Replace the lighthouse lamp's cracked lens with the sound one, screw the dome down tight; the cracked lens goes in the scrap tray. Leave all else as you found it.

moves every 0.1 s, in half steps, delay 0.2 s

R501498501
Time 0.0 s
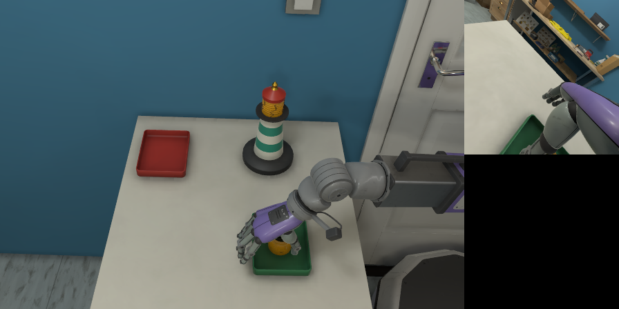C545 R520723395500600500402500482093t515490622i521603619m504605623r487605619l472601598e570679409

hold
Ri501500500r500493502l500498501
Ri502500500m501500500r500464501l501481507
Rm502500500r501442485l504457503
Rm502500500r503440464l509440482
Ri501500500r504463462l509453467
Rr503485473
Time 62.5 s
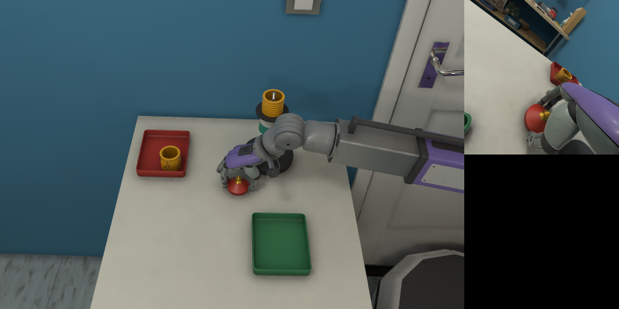C545 R505739458500600500404500526049t516515622i525578623m505579623r491530573l484531563e557692451

R503460500t500515496i498490499m500490498r500499496
R503426503500492500500t500511498i498492500m500492499r500499496l500500498
R505394506500478500500t499507499i498494500m500493499r500500496
R508372512499462501500t499508499l500501499
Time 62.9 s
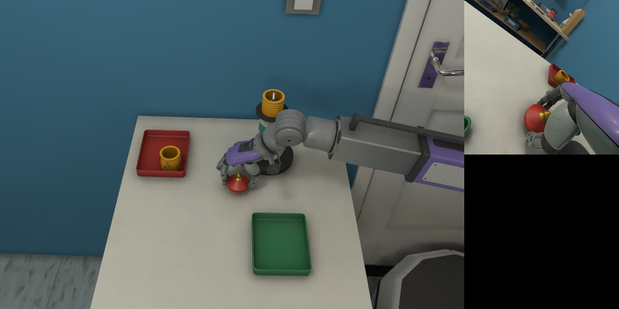C545 R505734458500600500403500526050t515514622i525579623m506579623r492528568l483530558e557690451

R514362517499452501500t500517497i499490499m500490498r500501498l501501501
R519358526499448499500t502530492i499485498m500485496l501501502
R524358532499448499500t504539487i498481496m500480494r500501498
R534368545500448500500t503532491i498484497m500483495l500500501
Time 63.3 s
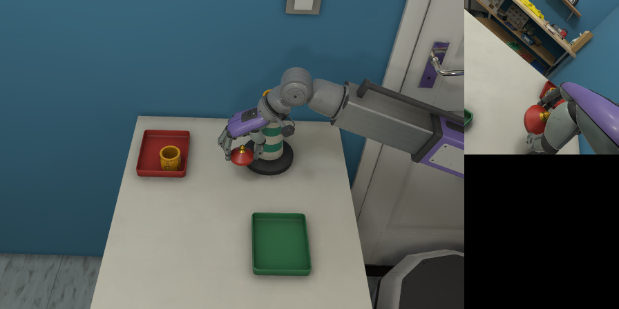C545 R507710460500600500400500500051t514513622i524578623m506578623r492529566l483531557e558670458

R546384561500448500500t502527493i498486498m500485496r500500497
R558408580499450499500t502524494i498487499m500486497l501500500
R569436594499450499500t502521495i498489499m500488497l501500500
R565468587499456499500t501519496i498490499m500489497
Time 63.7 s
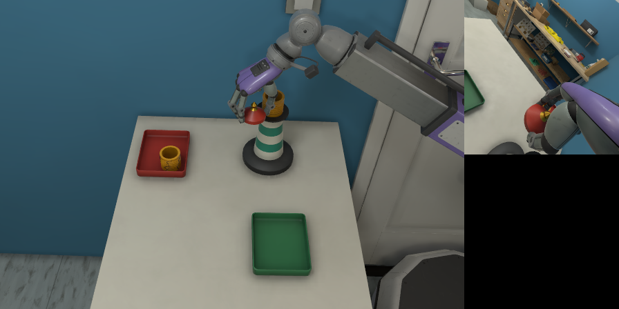C545 R514685470500600501406500465050t515514622i525578623m506578623r492529565l483531557e560648474

R550496568500466500500t501516497m500490498
R530510541499480499500i499491499
R514510517499490499500t501519496i499490499
Rt501520496m500489498
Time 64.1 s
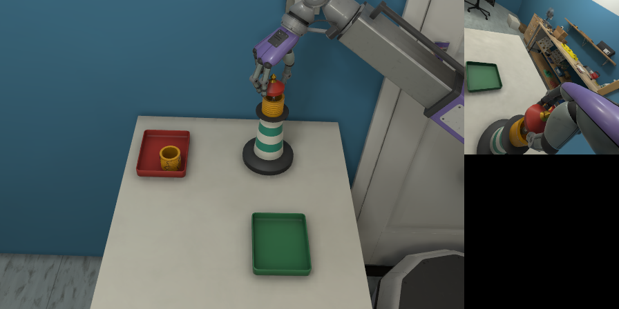C545 R525679485499600500419499441050t515513622i524578623m506579623r492529565l483531557e565640494

R501500499501500499500t501521495i498489499m500488497
hold
hold
Rt501523495i498488499m500487497
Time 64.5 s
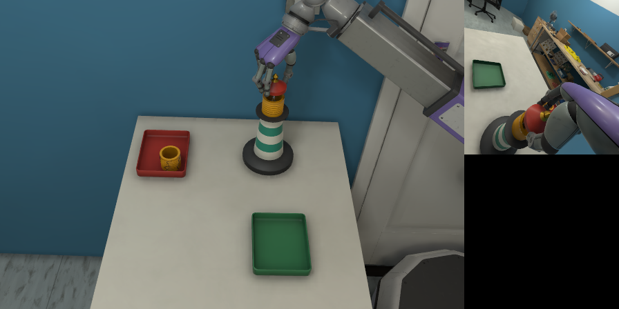C545 R526681487500600500420500440050t515514622i524578623m506579623r492529565l483531557e566641497

R500500500
R500502500i499487499
R500504500
R501506499t501522495
R501508499
